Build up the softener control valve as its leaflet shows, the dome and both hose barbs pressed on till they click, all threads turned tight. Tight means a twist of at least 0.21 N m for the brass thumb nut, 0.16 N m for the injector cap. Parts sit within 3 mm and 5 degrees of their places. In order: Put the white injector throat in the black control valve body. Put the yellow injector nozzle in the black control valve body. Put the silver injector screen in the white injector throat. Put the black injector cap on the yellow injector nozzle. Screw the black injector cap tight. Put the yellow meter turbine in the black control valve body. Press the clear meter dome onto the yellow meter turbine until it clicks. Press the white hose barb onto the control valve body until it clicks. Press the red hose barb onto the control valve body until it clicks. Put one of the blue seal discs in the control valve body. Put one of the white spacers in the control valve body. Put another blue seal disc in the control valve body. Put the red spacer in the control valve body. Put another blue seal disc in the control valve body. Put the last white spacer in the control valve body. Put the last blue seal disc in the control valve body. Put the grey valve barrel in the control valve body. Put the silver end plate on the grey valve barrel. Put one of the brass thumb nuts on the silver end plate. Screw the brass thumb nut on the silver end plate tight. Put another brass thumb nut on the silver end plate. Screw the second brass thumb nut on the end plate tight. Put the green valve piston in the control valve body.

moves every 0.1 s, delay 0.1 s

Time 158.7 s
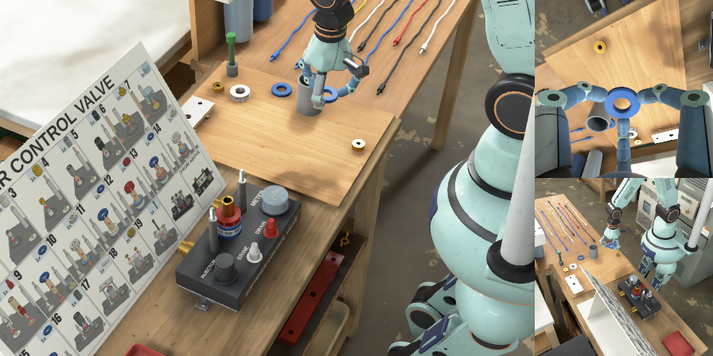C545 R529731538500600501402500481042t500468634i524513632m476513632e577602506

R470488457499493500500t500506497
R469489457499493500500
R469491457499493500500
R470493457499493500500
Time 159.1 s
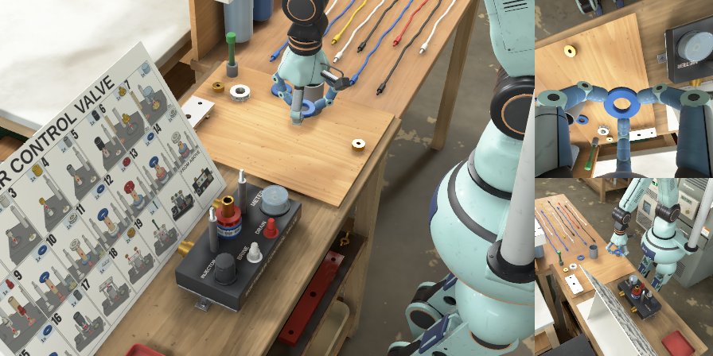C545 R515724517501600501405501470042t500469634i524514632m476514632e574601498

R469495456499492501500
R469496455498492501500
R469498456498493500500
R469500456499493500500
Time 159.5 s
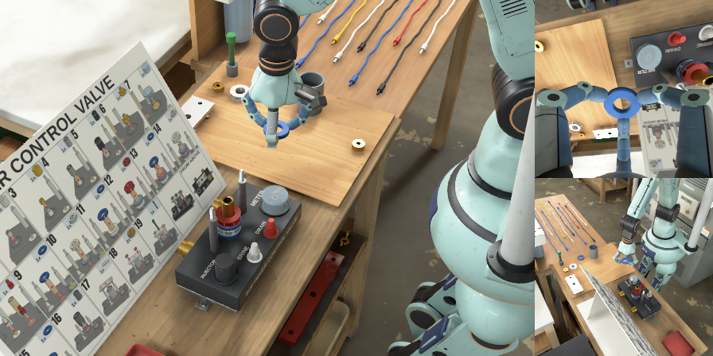C545 R504722500500600501408501460042t500469633i524514632m476514632e569603494

R469504456499493500500
R470508457499493501500
R473513462499493501500
R478516468499495501500
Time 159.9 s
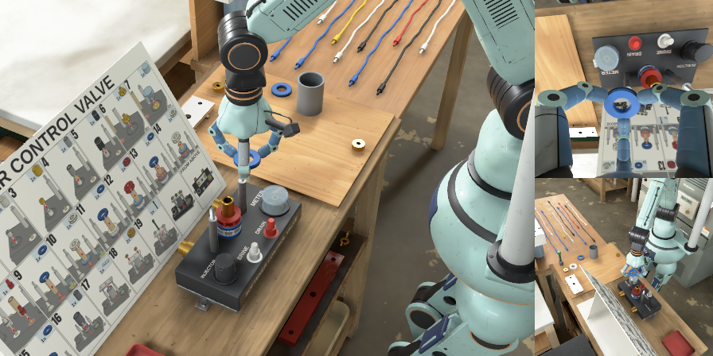C545 R489724479501600501414501450042t500469633i524514632m476514632e557610485

R485518479499497501500
R492518489500498501500
R497511496
hold
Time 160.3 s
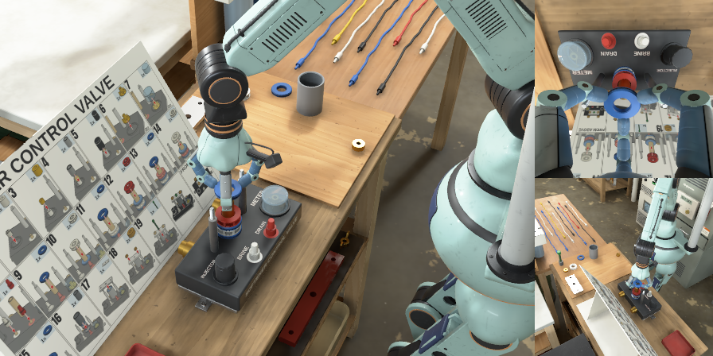C545 R484731471500600501416501446042t500469633i524514632m476514632e551614482

R500500501
hold
hold
Rt500507497m507497498
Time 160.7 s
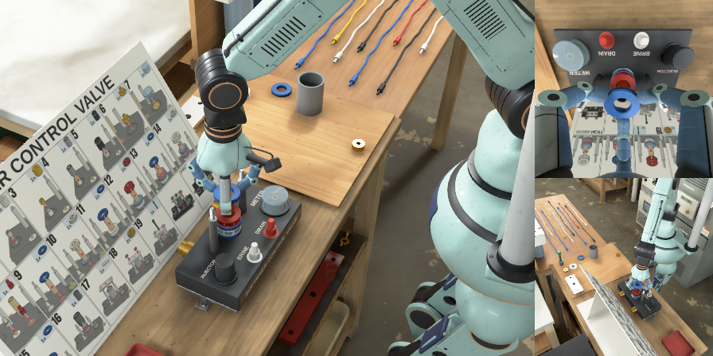C545 R484731471500600500416500446042t500469633i524514632m476514632e551614482

R500502500500500499500
R501504499500500498500
R500506499
R500506500
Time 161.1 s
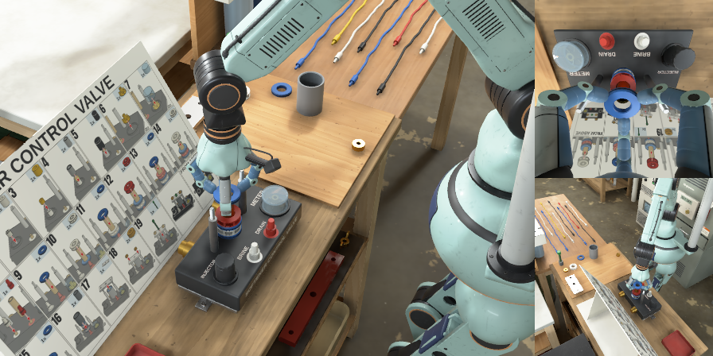C545 R484733470501600500416501446042t500469633i524514632m476514633e549615482

R500506500
R501506500
R500510500
R500514500t500506497i494495497
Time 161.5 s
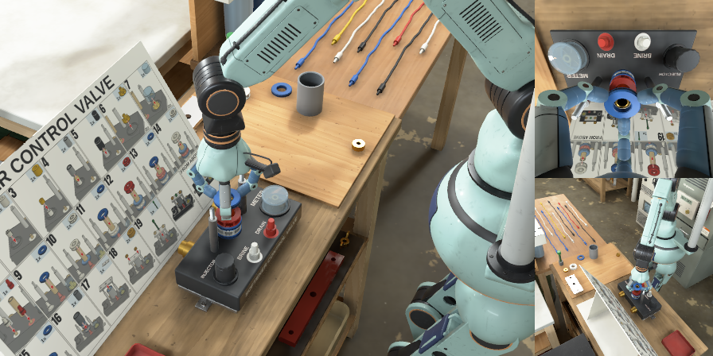C545 R484735470502600500416502446042t500469633i524514632m476514633e548616482

R500517500
R500516500
R500511500
R500505500
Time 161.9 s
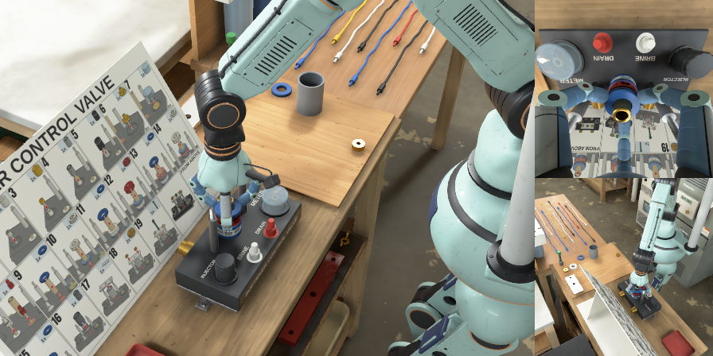C545 R484742470502600500416502446042t500469633i524514632m476515633e545620481

hold
hold
R500499500t500503499i497498499m504498499
R500498500t500501500i499500500m501500500
